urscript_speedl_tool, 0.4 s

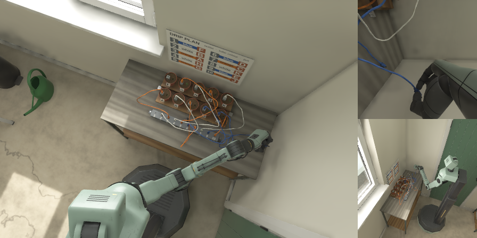R 451 1343 196, 66 68 -32, 45 -2 89, 0, tips 22 42 129, 25 69 131, 8 54 76, -13 52 67. Base. Camera 1519, 0 97 24, 100 0 0

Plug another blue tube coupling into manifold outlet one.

speedl(in_tool([-0.140, -0.006, -0.098, 0.02, -0.37, 0.06]), a=5)
rq_move(255)
set_thumb([0.000, 0.000, 0.000])
set_index([0.000, 0.002, 0.001])
set_middle([0.000, 0.000, 0.000])
set_ring([0.000, 0.000, 0.000])
set_base([0.000, 0.000, 0.000])
